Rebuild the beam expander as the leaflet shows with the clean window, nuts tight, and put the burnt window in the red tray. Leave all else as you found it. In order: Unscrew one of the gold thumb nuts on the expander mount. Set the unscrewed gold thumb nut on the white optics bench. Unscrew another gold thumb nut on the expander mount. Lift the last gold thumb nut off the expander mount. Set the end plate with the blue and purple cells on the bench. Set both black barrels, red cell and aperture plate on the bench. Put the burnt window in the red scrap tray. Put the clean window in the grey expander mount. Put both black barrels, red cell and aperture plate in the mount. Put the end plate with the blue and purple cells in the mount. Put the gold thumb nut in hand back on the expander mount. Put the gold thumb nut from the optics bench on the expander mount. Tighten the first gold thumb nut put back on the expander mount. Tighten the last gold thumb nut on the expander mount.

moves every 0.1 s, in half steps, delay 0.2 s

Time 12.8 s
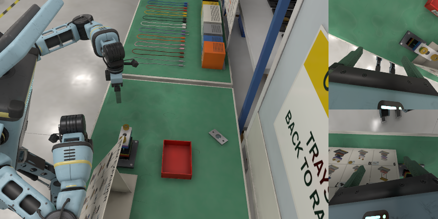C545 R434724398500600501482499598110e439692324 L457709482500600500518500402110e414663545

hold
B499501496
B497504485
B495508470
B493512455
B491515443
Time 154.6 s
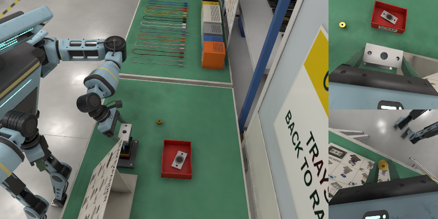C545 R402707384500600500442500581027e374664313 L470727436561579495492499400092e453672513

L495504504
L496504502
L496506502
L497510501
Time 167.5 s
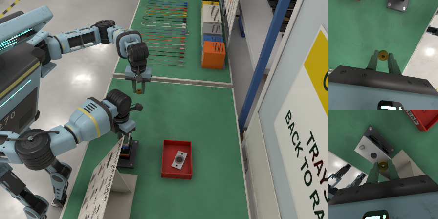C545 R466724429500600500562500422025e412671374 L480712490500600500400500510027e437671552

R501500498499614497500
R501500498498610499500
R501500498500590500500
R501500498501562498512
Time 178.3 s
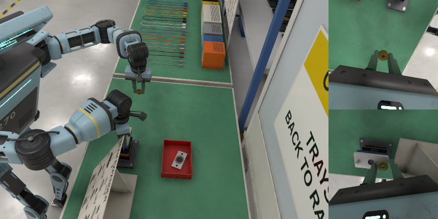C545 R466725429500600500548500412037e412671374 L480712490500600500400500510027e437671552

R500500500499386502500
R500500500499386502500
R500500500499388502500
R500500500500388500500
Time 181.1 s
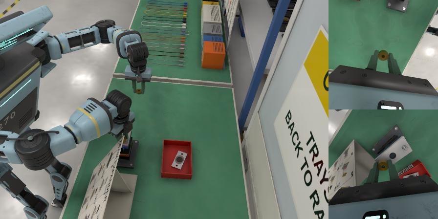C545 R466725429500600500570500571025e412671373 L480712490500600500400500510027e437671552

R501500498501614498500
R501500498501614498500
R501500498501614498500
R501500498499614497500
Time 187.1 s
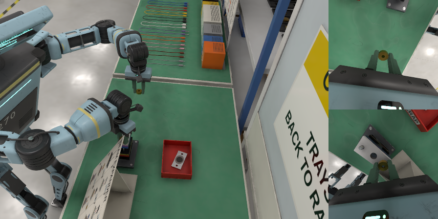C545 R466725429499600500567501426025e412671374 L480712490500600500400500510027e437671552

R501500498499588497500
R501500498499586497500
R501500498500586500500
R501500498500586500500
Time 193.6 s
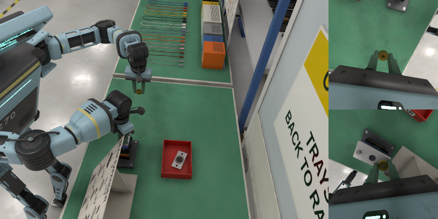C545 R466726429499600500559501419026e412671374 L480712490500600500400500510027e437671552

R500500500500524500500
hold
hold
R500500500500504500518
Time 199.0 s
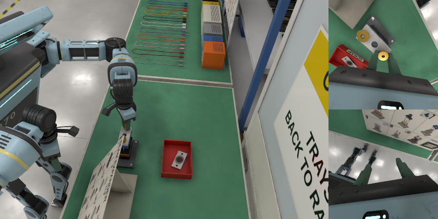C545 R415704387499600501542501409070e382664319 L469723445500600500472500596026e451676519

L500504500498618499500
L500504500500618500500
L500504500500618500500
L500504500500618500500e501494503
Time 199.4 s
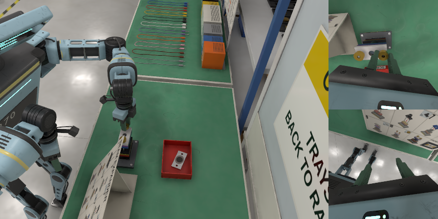C545 R415704387499600501541501409070e382664319 L469723445500600500556500583026e451676519

L500504500498618499500
L500504500498620499500
L502504501500618500500
L502504501500618500500
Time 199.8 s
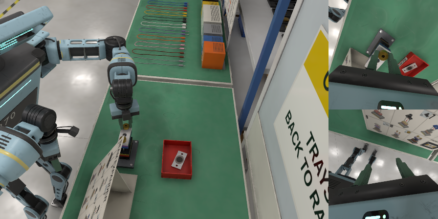C545 R415704387499600501541501409070e382664319 L469723445500600500600500510026e452675520

L500504500498618499500e499494502
L500504500498618499500
L500504500500618500500
L502504501500618500500
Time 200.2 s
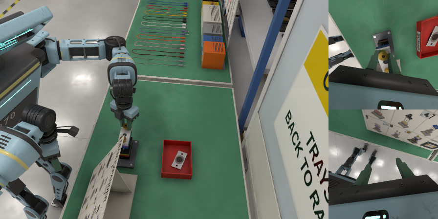C545 R415704387499600501542501409070e382664319 L469723445500600500571500430026e451674520

L502504501498618499500
L502504501498618499500
L500504500498618499500
L500504500500620500500e500494500
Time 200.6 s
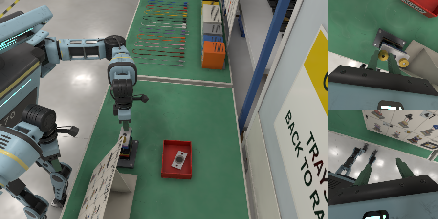C545 R415704387499600501541501409070e382664319 L469723445500600499491499400026e451674520

L500504500500616500500
R500500500 L500504500500594500500
L500504500500564500511
L500504500500512500500
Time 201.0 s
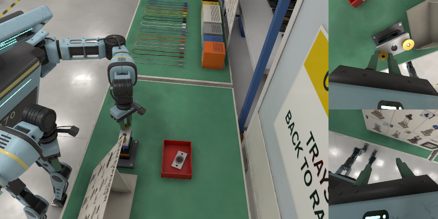C545 R415704387499600501541501409070e382664319 L469724445500600500419500441026e451674520

L500504500500462500500
L500500500500420500500
L500498500500394500500
L500500500500382500500e500496500
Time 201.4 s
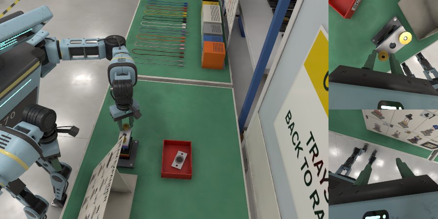C545 R415704387499600501541501409070e382664319 L469724445500600500421500439037e451674520

L502500501500380500500
L502500501502380501500
L500500500502382501500
L500500500500382500500
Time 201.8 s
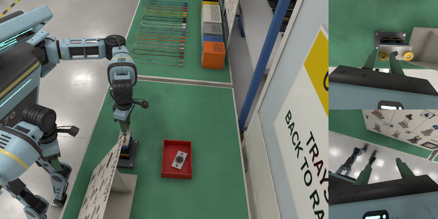C545 R415704387499600501541501409070e382664319 L469724445500600500496500400037e451674520

L500500500500382500500
L500500500500380500500
L500500500500382500500e500496500
L500502500500380500500
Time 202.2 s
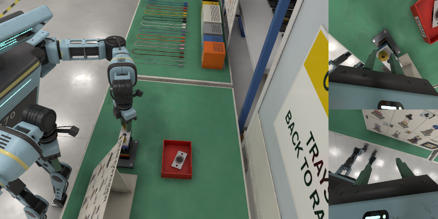C545 R415704387499600501541501409070e382664319 L469724445500600500574500433037e451675520

L500500500500380500500
L500500500500380500500
L500500500500382500500
L498502499499382502500
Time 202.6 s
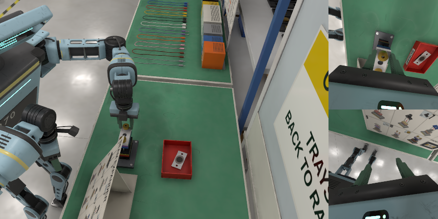C545 R415704387499600501542501409070e382664319 L469724445500600500599500516037e451675520

L498500499499380502500e501498498
L500500500502380501500
L502500501502380501500
L500500500500380500500
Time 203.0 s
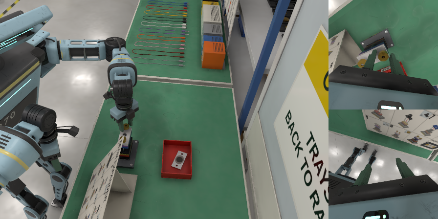C545 R415704387499600501541501409070e382664319 L469724445500600500550500586037e451676520

L500500500500380500500
L500500500502382501500
L500502500502382501500
L500500500500382500500e500498500
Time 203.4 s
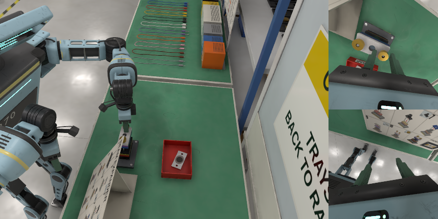C545 R415704387499600501541501409070e382664319 L469724445500600500465500593037e451677519

L500500500500386500500
L500500500500404500500
L500502500499432502500
L500500500500462500500
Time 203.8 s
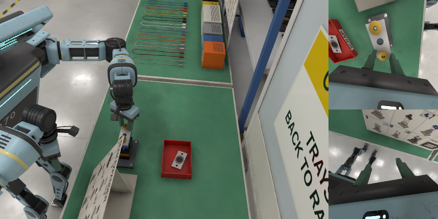C545 R415704387499600501541501409070e382664319 L469724445500600500407500536037e451677520

L500500500
hold
hold
L500500500500526500483
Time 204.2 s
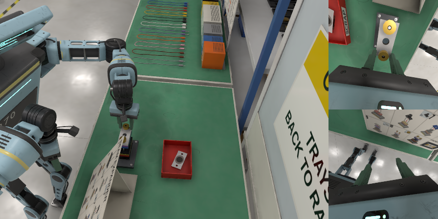C545 R415704387499600501541501409070e382664319 L469724445500600500401500512037e451678520

L500500500500554500500
L500500500500584500500
L500500500500606500500
L500500500500616500500e502490501
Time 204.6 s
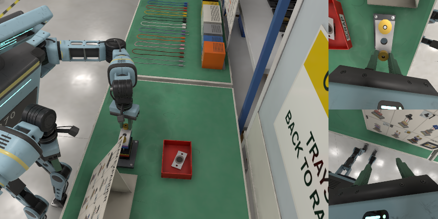C545 R415704387499600501541501409070e382664319 L469724445500600500408500538026e451678519

L500500500500618500500
L500500500500620500500
L500500500498620499500
L500500500498618499500
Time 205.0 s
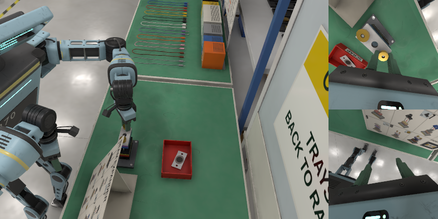C545 R415704387499600501541501409070e382664319 L469724445500600500469500595025e452676519

L500500500500618500500
L500500500500620500500e499492502
L500500500498620499500
L500500500498620499500
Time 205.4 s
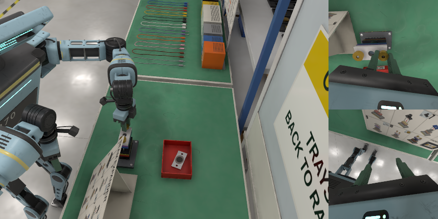C545 R415704387499600501541501409070e382664319 L469724445500600501554500584025e451676519

L500500500500618500500
L500500500500618500500
L502500501498620499500
L502500501498620499500
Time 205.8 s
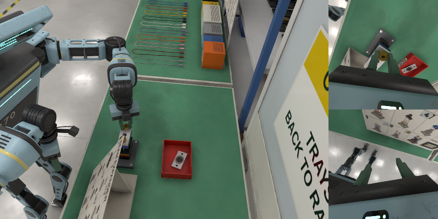C545 R415704387499600501542501409070e382664319 L469724445500600500599500512025e451675519

L502500501500620500500e501492503
L502500501500620500500
L502500501498620499500
L502500501498618499500
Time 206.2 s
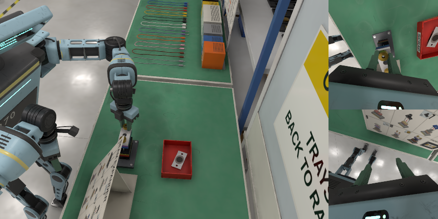C545 R415704387499600501541501409070e382664319 L469724445500600500572500430025e452675520

L502500501498618499500
L502500501498620499500
L502500501498620499500e499492502
L502500501498618499500
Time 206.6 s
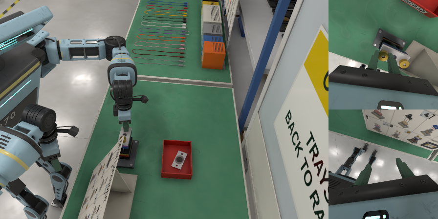C545 R415704387499600501541501409070e382664319 L469725445500600500491500400025e451675520

L502500501498614499500
L502500501498594499500
L501500498498566499512
L501500498500514500500
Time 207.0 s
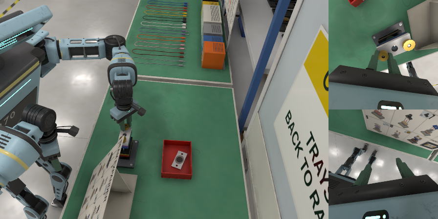C545 R415704387499600501542501409070e382664319 L469725445500600500419500441025e451674520

L500500500500462500500
L500500500500418500500
L500500500500394500500
L500500500500384500500e501496503
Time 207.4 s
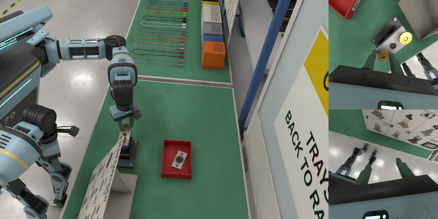C545 R415704387499600501541501409070e382664319 L469724445500600500421500439037e451674520

L500500500500382500500
L500500500500380500500
L500500500499380502500
L500500500501380503500
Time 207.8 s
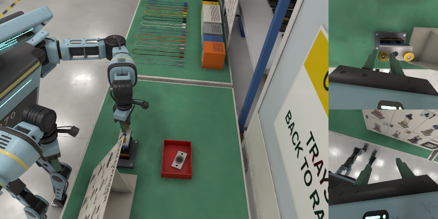C545 R415704387499600501541501409070e382664319 L469725445501600500495500400037e451674520

L500500500502382501500
L500500500500382500500e500496500
L500500500500380500500
L500498500500380500500
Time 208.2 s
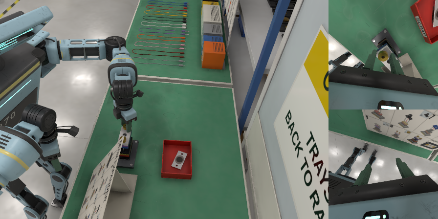C545 R415704387499600501541501409070e382664319 L469725445500600500574500433037e451675520

L500502500500382500500
L500500500500382500500
L500500500502380501500
L500500500502380501500
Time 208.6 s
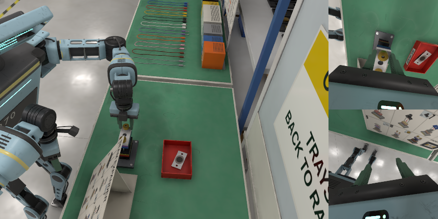C545 R415704387499600501541501409070e382664319 L469725445500600500599500515037e451676520

L500500500500382500500e500498500
L498500499500382500500
L500500500500382500500
L500502500500380500500
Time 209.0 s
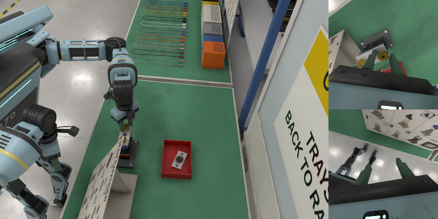C545 R415704387499600501541501409070e382664319 L469724445500600500551500586037e451676520

L500500500500380500500
L500500500501382503500
L500500500501382503500e500498500
L500500500500382500500
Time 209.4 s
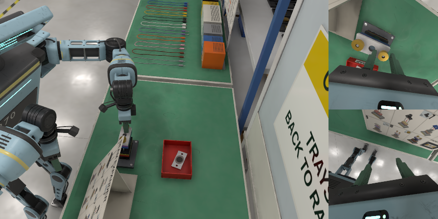C545 R415704387499600501541501409070e382664319 L469725445500600500465500594037e451677519

L500498500500384500500
L500500500502404501500
L500500500502430501500
L500500500500462500500
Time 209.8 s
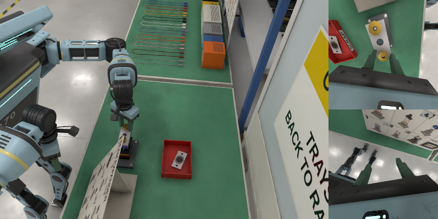C545 R415704387499600501541501409070e382664319 L469724445500600499407500536037e451678519

hold
L500500500
hold
L500500500500506500483
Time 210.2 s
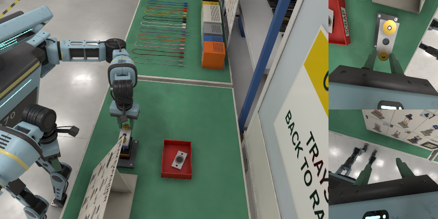C545 R415704387499600501541501409070e382664319 L469724445500600500401500512037e451678520

L500500500500526500500
L500500500500550500500
L500500500500580500500
L500500500500606500500
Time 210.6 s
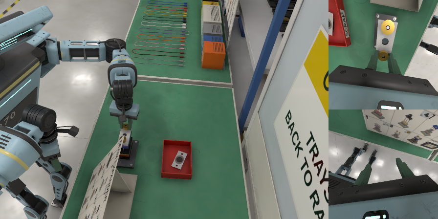C545 R415704387499600501541501409070e382664319 L469724445500600500403500526025e451678519

L500500500498618499500e501490503
L500500500498620499500
L500500500498618499500
L500500500498618499500
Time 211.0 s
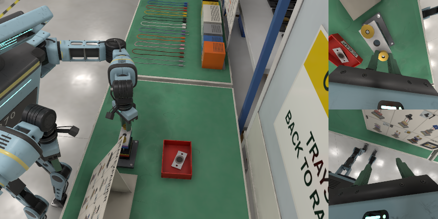C545 R415704387499600501541501409070e382664319 L469725445500600500449500586025e451676519

L500500500498620499500
L500500500498620499500
L500500500498620499500e500492500
L500500500498620499500
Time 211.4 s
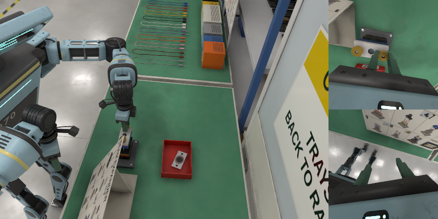C545 R415704387499600501541501409070e382664319 L469725445500600500534500594025e451676519

L500500500498620499500
L500500500500618500500
L502500501500618500500
L502500501498620499500
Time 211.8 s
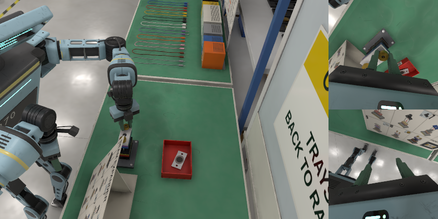C545 R415704387499600501542501409070e382664319 L469725445500600500594500533025e451676519

L502500501498620499500
L502500501498618499500e501492503
L502500501498618499500
L502500501498620499500
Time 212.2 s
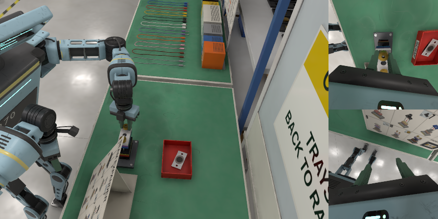C545 R415704387499600501541501409070e382664319 L469725445500600500585500448025e451675520

L502500501498620499500
L502500501498618499500
L502500501498618499500e499494502
L502500501498620499500
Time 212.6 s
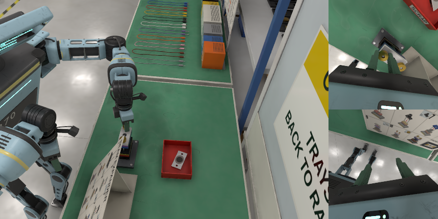C545 R415704387499600501541501409070e382664319 L469725445500600500513500401025e452675520

L502500501498618499500
L502500501498614499500
L500500500498596499500
L500500500498564499512
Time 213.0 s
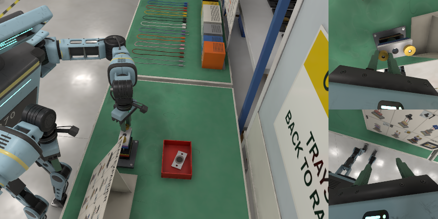C545 R415704387499600501542501409070e382664319 L469725445500600500432500426025e451674520

L500500500500512500500
L500500500500462500500
L500500500500420500500e500496500
L500500500500394500500
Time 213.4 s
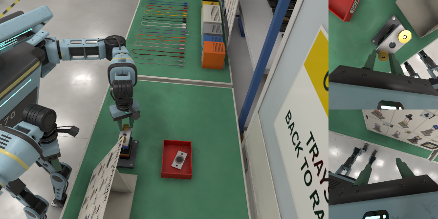C545 R415704387499600501541501409070e382664319 L469725445500600500414500450037e451675520

L500500500500384500500
L500502500500382500500
L500500500500380500500
L500500500499380502500e501498498
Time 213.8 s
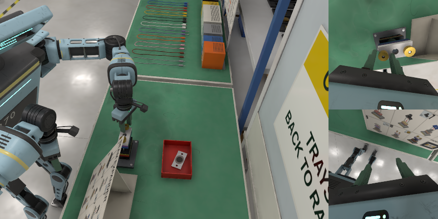C545 R415704387499600501541501409070e382664319 L469725445500600500473500404037e451675520

L500500500499382502500
L500500500502382501500
L500500500502380501500
L500500500500380500500
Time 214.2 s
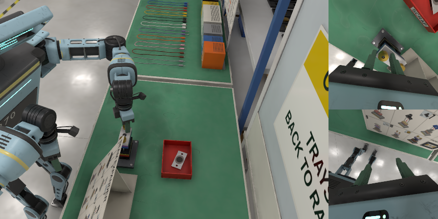C545 R415704387499600501541501409070e382664319 L469725445500600500558499418037e451675520

L500500500500380500500
L500500500500382500500e500498500
L500500500500382500500
L500500500500382500500
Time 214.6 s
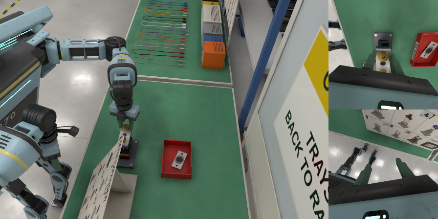C545 R415704387499600501541501409070e382664319 L469725445500600500600500494037e451676520

L500500500502380501500
L500500500501380503500
L500500500500382500500e500500500
L500500500500382500500
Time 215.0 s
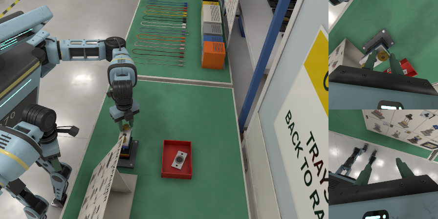C545 R415704387499600501541501409070e382664319 L469725445500600500568500573037e451676519

L500498500500380500500
L500500500502380501500
L500500500502382501500
L500502500500382500500e500498500
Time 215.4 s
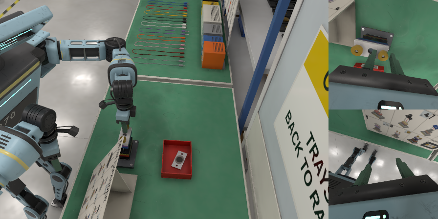C545 R415704387499600501541501409070e382664319 L469725445500600500486500599037e451677520

L500500500500380500500
L500498500500384500500
L500500500500406500500
L500502500500432500500
